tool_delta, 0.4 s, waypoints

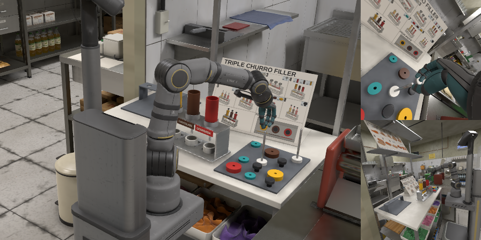R 329 721 1583, -1 100 0, 70 0 71, 16, tips 13 25 104, 20 54 105, 5 54 105. Base. Camera 890, 1 41 91, 100 -3 0

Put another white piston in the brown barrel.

R500501528500500499497t500502500i500497500m500498500 B500500500
